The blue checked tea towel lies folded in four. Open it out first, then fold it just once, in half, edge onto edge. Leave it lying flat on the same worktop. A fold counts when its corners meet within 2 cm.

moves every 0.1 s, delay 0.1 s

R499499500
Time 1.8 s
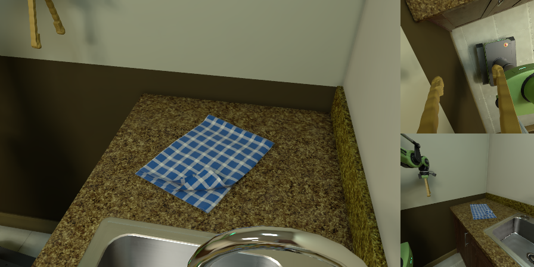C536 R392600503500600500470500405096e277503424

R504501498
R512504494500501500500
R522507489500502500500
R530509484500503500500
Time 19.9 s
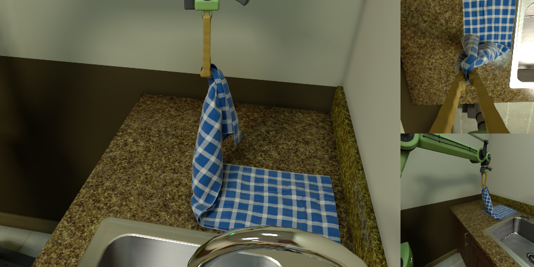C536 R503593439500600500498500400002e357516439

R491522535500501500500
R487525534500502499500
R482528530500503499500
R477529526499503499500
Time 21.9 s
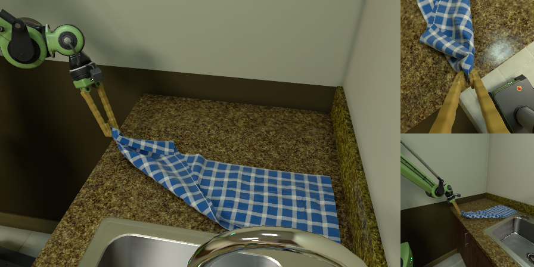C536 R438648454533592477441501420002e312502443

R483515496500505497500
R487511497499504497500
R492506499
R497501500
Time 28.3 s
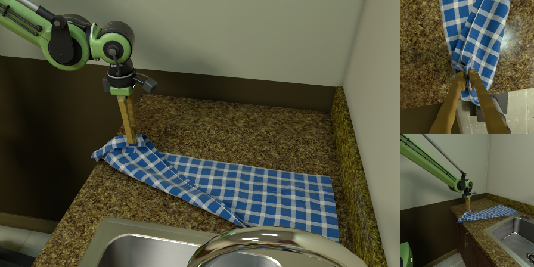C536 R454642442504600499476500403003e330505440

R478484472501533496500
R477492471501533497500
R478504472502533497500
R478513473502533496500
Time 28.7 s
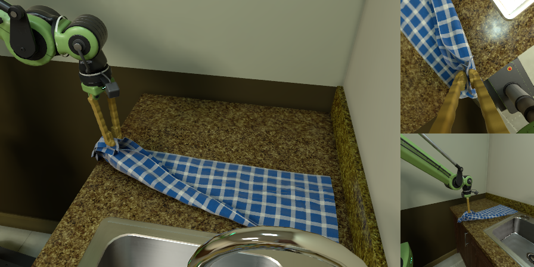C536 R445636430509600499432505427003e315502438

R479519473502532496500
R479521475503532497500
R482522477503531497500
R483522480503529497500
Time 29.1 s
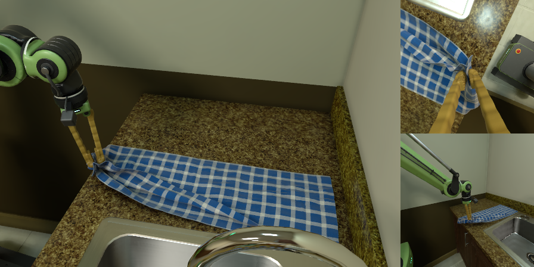C536 R436644418514599498406512468003e311501437

R486520484503524497500
R489519486502518498500
R491516490501512499500
R493513493500507500500
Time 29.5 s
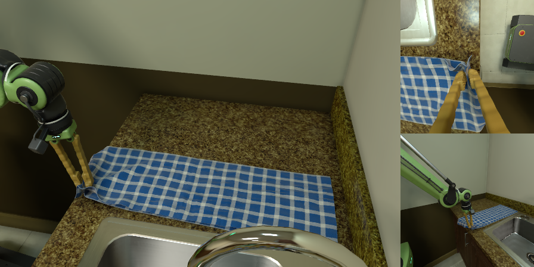C536 R430654410517598497402517505003e313502436

R496507496500503500500
hold
hold
hold
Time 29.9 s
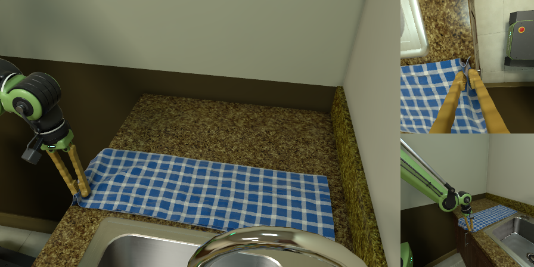C536 R429657408517598496402518511003e315502435

R496501501500499500510
R493501502500499500524
R492500502
R492496502500500500525
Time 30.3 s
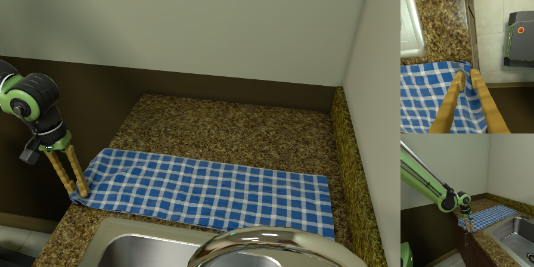C536 R427658409517598496402518511013e315502435

R493488502
R496478501500500500518
R501472500
R509472497499499500500
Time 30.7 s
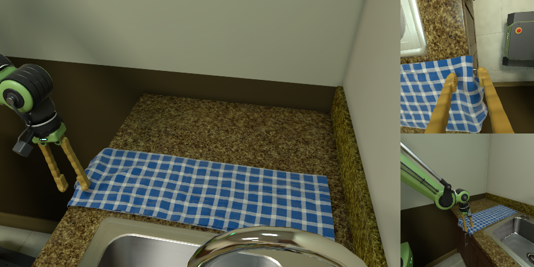C536 R425651409517598496402517511044e308501436

R528481493497498501500
R545491488496498502500
R555497486496497502500
R555498486495497502500
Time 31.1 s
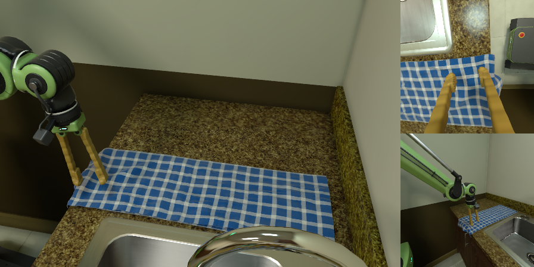C536 R440645405514599493401515508044e313502436

R556498485495497502503
R557499485495497502500
R555498485495497502500
R555497486495497501500
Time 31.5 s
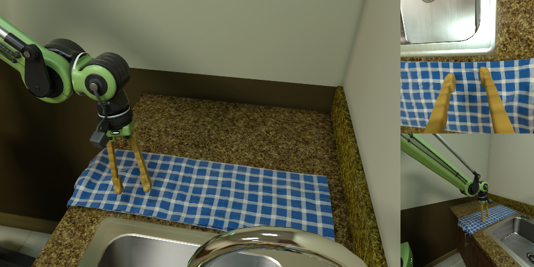C536 R465644398511598486401511502047e335507431

R556498486496497501500
R556498485495497502500
R556498485495497502500
R556498485495497501500
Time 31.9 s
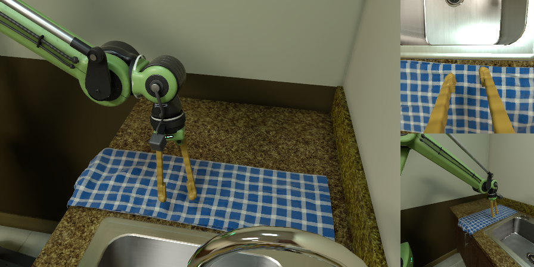C536 R490644391507598480400507497047e356516428

R555498485495497501500
R555498485495497501503
R556498485495497501500
R555498486495497501500
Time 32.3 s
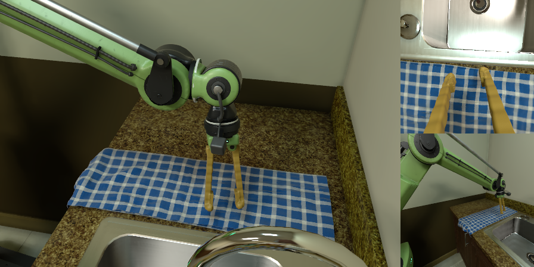C536 R515644385505596474400503492048e376529426

R551502487496497501500
R546505487497498500500
R543508488
R540510489
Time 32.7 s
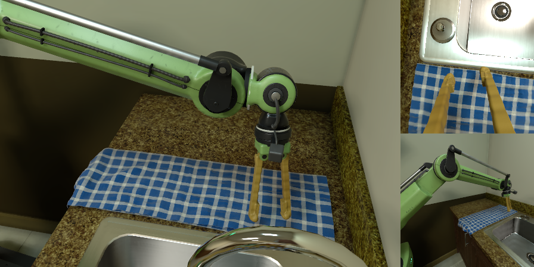C536 R538645379503595469401499489050e394549423

R533510490
R528510492
R522507494
R517505495
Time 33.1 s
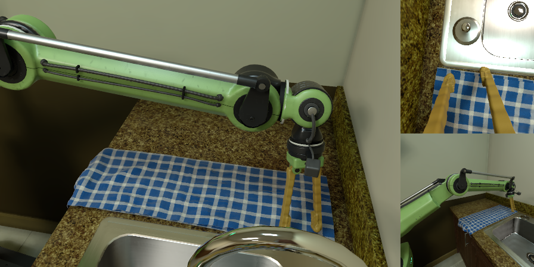C536 R552650375503595469401500489050e407569420

R509502497
hold
hold
hold
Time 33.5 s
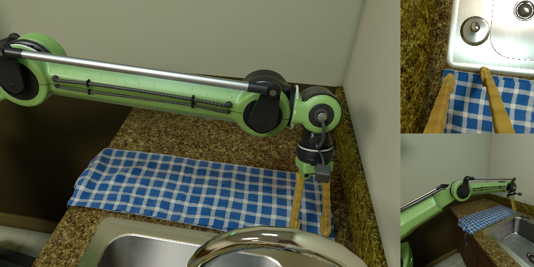C536 R556652374504595469401500489050e411578419

hold
hold
R501498500
hold
hold
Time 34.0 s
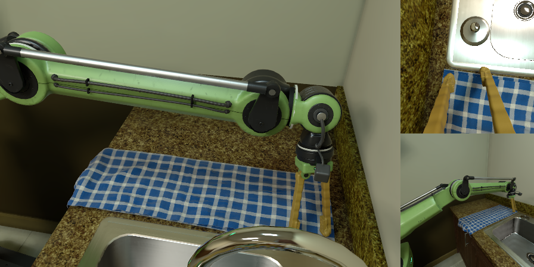C536 R556652374504595469401500489050e411578419

R501498500
hold
hold
R499504501
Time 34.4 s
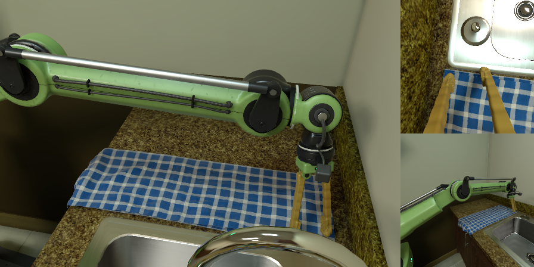C536 R556652374504595469401500489050e411578419

R498510502
R499510502
R500507501
R500503500
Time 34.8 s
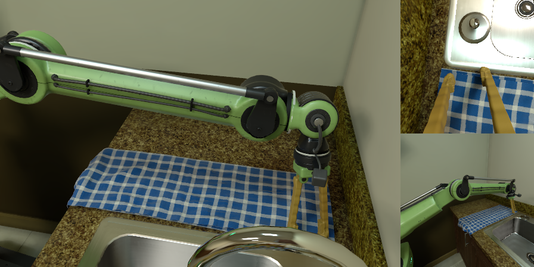C536 R555655374504595469401501489050e411577419

hold
hold
R500500500
R500501500500500500490
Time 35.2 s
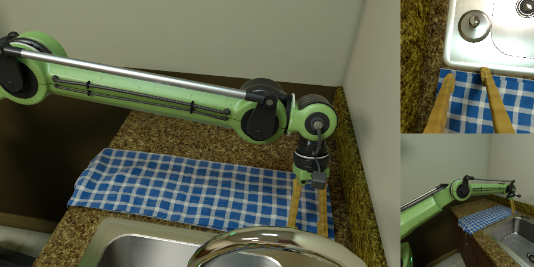C536 R555657374504595469401500489050e411577419

R501500500
R501499500500500500490
R501498500500500500490
R502498500500500500490
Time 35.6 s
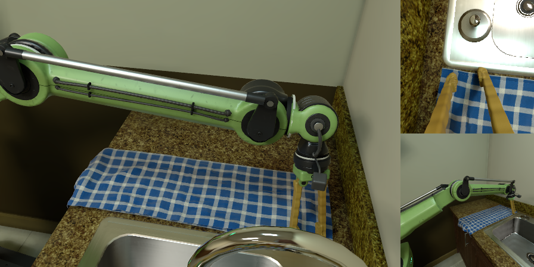C536 R556657374504595469401500489039e411578419

R502499500500500500490
R501499501500500500490
R501498501500500500490
R502499500500500500490
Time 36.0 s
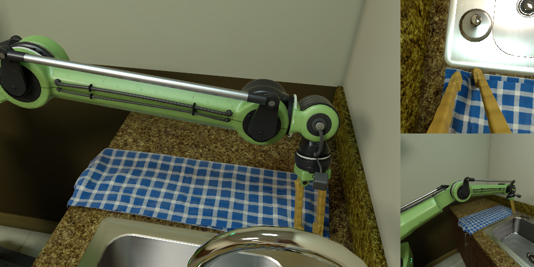C536 R556657374504595469401500489018e412580419

R502499500500500500492
R502499500500500500494
hold
R501499500
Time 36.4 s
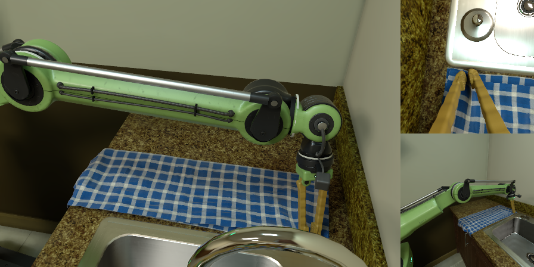C536 R557657374503595469401500489003e412581419

R501499500500500499495
hold
hold
hold
